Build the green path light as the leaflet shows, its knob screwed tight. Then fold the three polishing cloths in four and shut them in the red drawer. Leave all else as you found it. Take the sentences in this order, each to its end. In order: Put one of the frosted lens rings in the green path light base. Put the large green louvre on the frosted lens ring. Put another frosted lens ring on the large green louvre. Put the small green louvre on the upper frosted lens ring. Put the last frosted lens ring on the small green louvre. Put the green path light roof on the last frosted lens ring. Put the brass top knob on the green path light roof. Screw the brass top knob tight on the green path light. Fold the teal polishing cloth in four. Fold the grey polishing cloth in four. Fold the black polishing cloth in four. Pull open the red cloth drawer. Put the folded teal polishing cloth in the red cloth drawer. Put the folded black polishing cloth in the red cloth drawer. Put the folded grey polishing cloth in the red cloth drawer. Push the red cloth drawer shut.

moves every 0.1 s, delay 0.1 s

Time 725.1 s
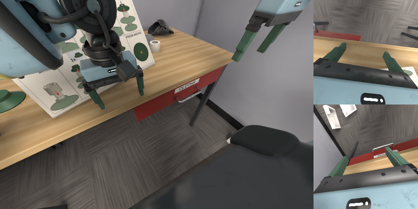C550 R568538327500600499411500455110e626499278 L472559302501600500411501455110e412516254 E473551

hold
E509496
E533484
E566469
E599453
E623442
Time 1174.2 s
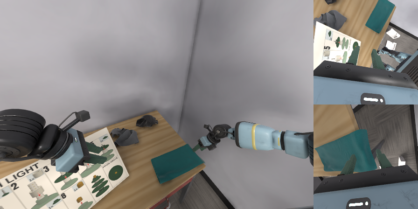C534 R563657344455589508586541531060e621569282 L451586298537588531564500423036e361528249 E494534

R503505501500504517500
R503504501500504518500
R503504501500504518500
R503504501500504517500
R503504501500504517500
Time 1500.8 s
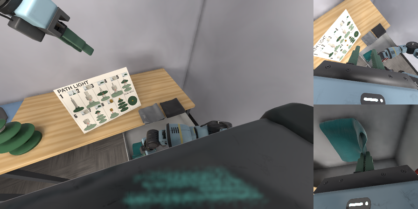C548 R477680296471595492539504408003e568606298 L447530327528582549587500450035e379528264 E483549

R503510494505500502500
R503509495505500502500
R501505497
hold
hold
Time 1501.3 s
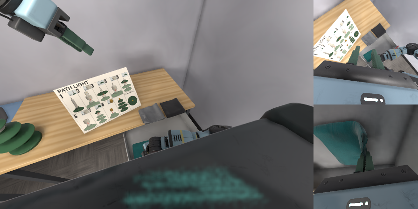C548 R479684294469595498538511408003e570608295 L447530327528582549587500450035e379528264 E483549

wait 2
R500500499500500500510
R500500499500500500511
R501500498
R501499498500500500508
hold
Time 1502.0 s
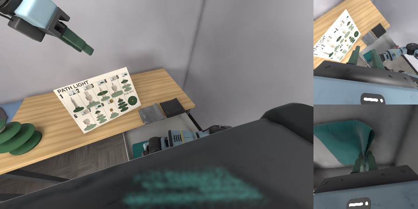C548 R479684293469595498538511408021e570609295 L447530327528582549587500450035e379528264 E483549

R501500499500500499512
R501500499
R500499499500499500512
hold
R500499500499500500511
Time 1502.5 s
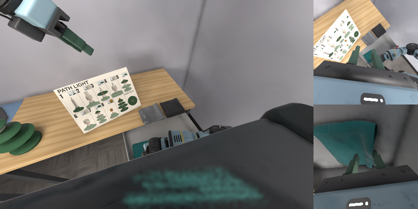C548 R479684293469595498539511409046e570608295 L447530327528582549587500450035e379528264 E483549

R500498500
R500498500500500500512
R500499500500500500500
R500499500
hold
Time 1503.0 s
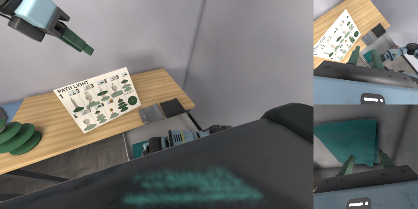C548 R479683293469595497539510409070e570608295 L447530327528582549587500450035e379528264 E483549

hold
hold
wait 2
R500491501
R500481502501500500496
R500477503501500501500
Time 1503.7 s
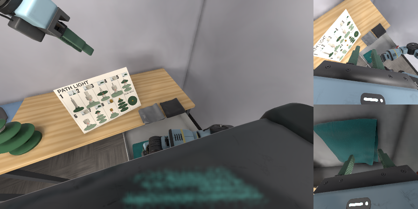C548 R479679293469595498539511409066e571607296 L447530327528582549587500450035e379528264 E483549

R502479505502500501500
R511478513507501502500
R520478521513501504496e528487505
R525478525516501505500
R526477526516500505500
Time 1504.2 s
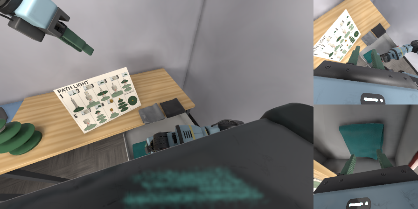C548 R486666302464592515537528411062e582601299 L447530327528582549587500450035e379528264 E483549

R526478525516500504500
R525479526516501504500
R528486528515502504500
R532493530514502504497
R533497530514502504500
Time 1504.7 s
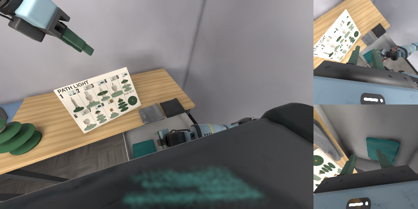C548 R502658317458581541532555423059e600594295 L447530327528582549587500450035e379529264 E483549

R533497530514502504500
R533497530514502503500
R533497530514502503500
R533496530514502504500
R534496529514502504497e519489487
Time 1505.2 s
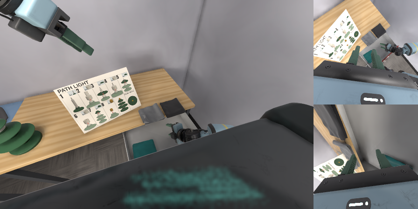C548 R520656333455564562524575439059e614588286 L447530327528582549587500450035e379528264 E483549

R534496529514502504497
R533496530514502504500
R533496529514502504500
R531496527513502503500
R519497516508501502500
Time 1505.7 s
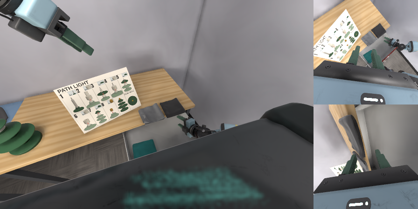C548 R538654349454543577517590460056e621586279 L447530327528582549587500450035e379528264 E483549

R506499505
hold
R500500500
hold
hold
R496503508501500500503
